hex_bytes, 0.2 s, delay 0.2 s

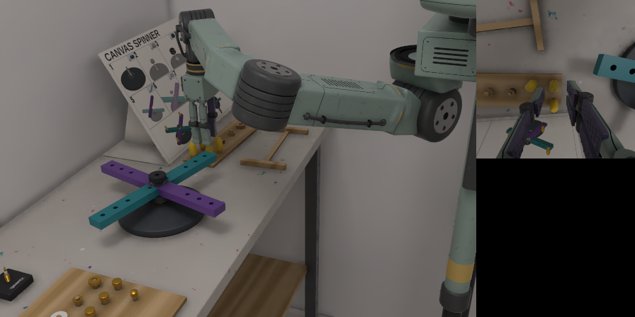R -100 513 1153, 0 100 -1, -46 -1 -89, 36. Camera 595, -2 45 89, 100 5 0

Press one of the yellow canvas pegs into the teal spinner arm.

8007FA803800800800B37
